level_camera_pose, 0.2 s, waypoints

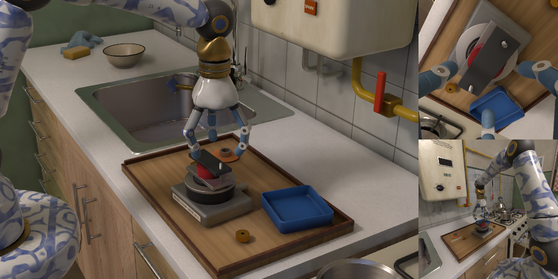R 4 505 1003, 0 100 -1, 80 1 60, 78, tips 0 -48 147, 41 24 147, -41 23 147. Base. Camera 660, -1 44 90, 100 2 0
R501626501500600499580501560078t500500500i500500500m500500500 B500500500

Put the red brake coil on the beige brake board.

R501630503500600500584500554078
